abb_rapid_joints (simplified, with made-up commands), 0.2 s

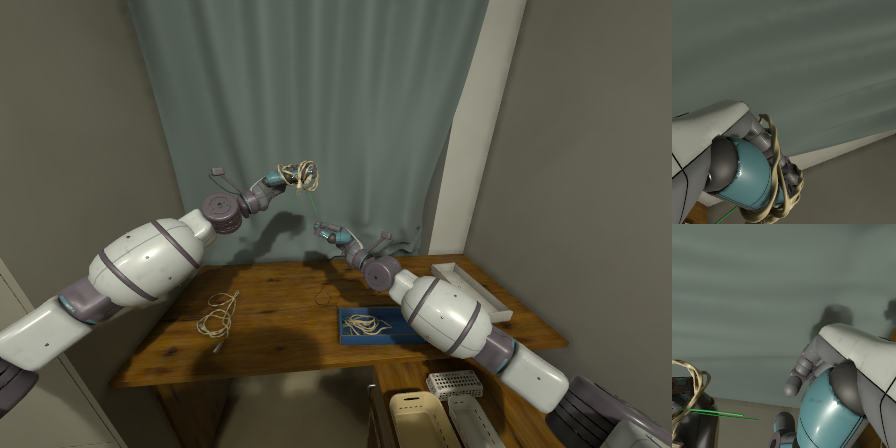R joints 68 31 -53 95 71 -3 101, 819 68 495, 5 91 40, 98 3 -20, 10, tips 24 37 134, 26 80 135, 8 55 92. L joints 80 45 -50 97 128 -12 48, 818 75 663, 0 -95 30, -100 0 0, 0, tips 22 -49 155, 30 -68 156, 7 -56 152. Torso joints 520. Base. Head 0 23. Camera 179 0 770, 92 0 -39, 0 -100 0
T_ROB_R: MoveAbsJ [68.0,31.4,-53.4,95.5,71.0,-3.1,101.2], v10, fine, tool0;
T_ROB_R: g_MoveTo 10.0;
T_ROB_R: Set_thumb [24.2,37.0,133.6];
T_ROB_R: Set_index [25.9,80.2,135.4];
T_ROB_R: Set_middle [8.1,54.6,92.3];
T_ROB_L: MoveAbsJ [79.9,45.1,-50.0,96.7,127.8,-12.1,48.1], v10, fine, tool0;
T_ROB_L: g_MoveTo 0.0;
T_ROB_L: Set_thumb [22.5,-49.3,154.9];
T_ROB_L: Set_index [30.4,-67.7,156.1];
T_ROB_L: Set_middle [6.8,-56.0,151.8];
Set_torso [519.8];
Set_base [0.0,0.0,0.0];
Set_head [0.0,22.8];

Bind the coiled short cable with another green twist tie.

T_ROB_R: MoveAbsJ [68.1,28.3,-53.3,93.3,67.8,-1.0,98.4], v80, fine, tool0;
T_ROB_R: g_MoveTo 10.2;
T_ROB_R: Set_thumb [24.1,37.1,133.6];
T_ROB_R: Set_index [25.8,79.8,135.2];
T_ROB_R: Set_middle [8.1,55.0,92.7];
T_ROB_L: MoveAbsJ [79.7,45.0,-49.6,96.6,127.9,-12.3,47.9], v10, fine, tool0;
T_ROB_L: Set_thumb [25.2,-84.6,140.2];
T_ROB_L: Set_index [28.6,-43.0,145.2];
T_ROB_L: Set_middle [7.0,-51.1,148.8];
Set_base [-0.1,0.1,0.0];
